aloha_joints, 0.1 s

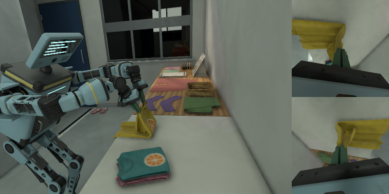R joints 121 16 -78 62 -95 71 -51, 708 -53 169, 35 35 -87, -92 -3 -38, 3. L joints 126 22 -88 65 -86 67 -53, 705 89 174, 34 -35 -87, 92 -4 38, 3. Torso joints 357. Base. Camera 975 -956 556, -22 92 -31, 97 21 -7
[2.204, 0.386, -1.534, 1.137, -1.493, 1.163, -0.931, 0.03, 2.109, 0.286, -1.361, 1.075, -1.664, 1.243, -0.896, 0.03, 0.357, 0.000, 0.000, 0.000]

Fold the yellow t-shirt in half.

[2.212, 0.415, -1.530, 1.190, -1.500, 1.158, -0.920, 0.02, 2.111, 0.311, -1.359, 1.135, -1.673, 1.237, -0.870, 0.01, 0.357, 0.000, 0.000, 0.000]
